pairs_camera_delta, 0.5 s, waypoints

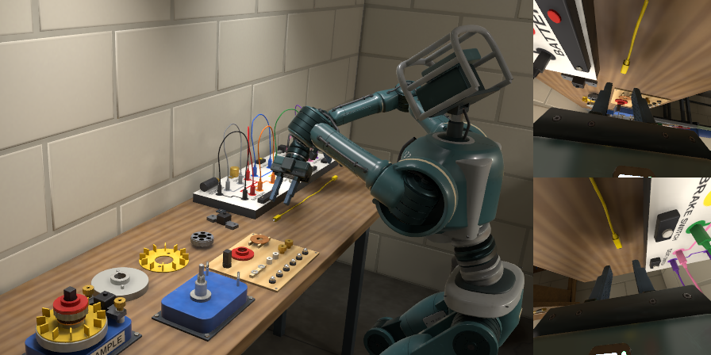R 236 -56 2056, 28 57 77, -85 -23 47, 36. L 39 61 1716, -36 89 -28, 87 22 -43, 35. Base. Camera 1523, 6 -94 -34

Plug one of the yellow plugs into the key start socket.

R: position x=+0 y=+12 z=+4 rotation rx=+0.1 ry=+0.0 rz=-0.4 | L: position x=-2 y=+12 z=+3 rotation rx=-0.5 ry=+0.4 rz=+0.1 | base forward=+0 left=+0 turn_left=+0.0
